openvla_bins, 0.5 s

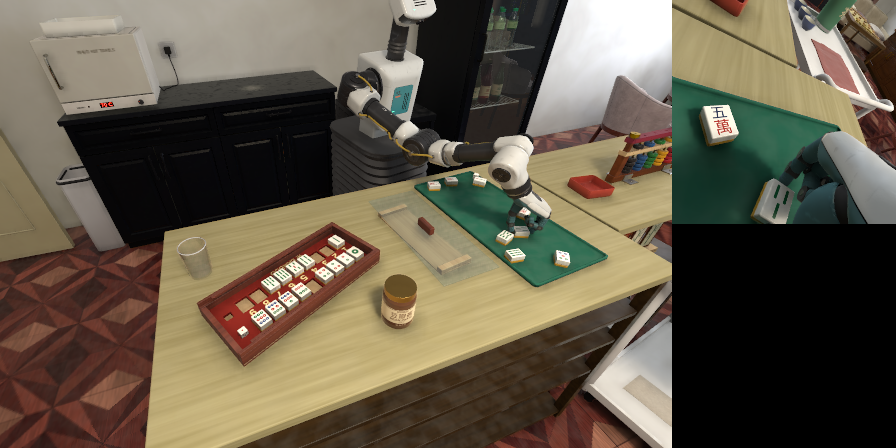R 521 13 937, -1 80 60, 99 8 -8, 25, tips 15 19 124, 16 74 126, 6 44 74, -10 40 66, -22 39 59. Base. Camera 611, -3 -80 -60

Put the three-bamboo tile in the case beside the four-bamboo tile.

127 118 121 128 128 128 18 129 136 127 129 119 126 128 128 126 128 128 126 129 129 126 128 128 128
